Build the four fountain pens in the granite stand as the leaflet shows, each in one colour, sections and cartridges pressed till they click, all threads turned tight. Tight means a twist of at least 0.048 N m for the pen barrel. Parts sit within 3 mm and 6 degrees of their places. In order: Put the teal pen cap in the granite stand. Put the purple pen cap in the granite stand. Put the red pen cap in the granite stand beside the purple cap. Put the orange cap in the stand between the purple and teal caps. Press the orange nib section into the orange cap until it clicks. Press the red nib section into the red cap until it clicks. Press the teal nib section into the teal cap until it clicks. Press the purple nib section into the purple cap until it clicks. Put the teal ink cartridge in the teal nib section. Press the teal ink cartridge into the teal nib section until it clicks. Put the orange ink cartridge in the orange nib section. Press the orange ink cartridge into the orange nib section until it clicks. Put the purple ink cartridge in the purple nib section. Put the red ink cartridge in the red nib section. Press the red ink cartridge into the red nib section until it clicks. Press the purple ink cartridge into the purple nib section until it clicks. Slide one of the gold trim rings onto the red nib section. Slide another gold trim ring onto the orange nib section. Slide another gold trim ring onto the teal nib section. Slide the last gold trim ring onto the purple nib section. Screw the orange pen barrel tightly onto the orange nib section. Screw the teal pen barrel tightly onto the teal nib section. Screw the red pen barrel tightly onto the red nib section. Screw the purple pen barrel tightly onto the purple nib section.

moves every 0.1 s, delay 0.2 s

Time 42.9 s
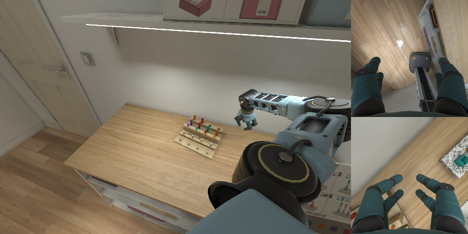C542 R604642389531594516548499412026t519479630i519521631m481521631r481479631e598560309 L381578269501600500570500571112t519566631i519434631m481434631r481566631e393535193 E454541

hold
hold
hold
hold
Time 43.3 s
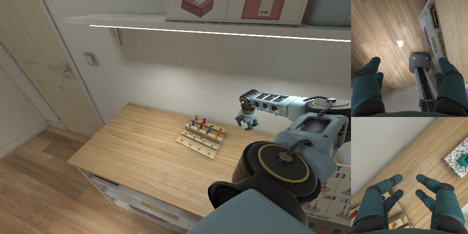C542 R603643389530594516548500412026t519479630i519521631m481521631r481479631e595560310 L381577269500600500570500571112t519566631i519434631m481434631r481566631e390535195 E454541

hold
hold
hold
hold
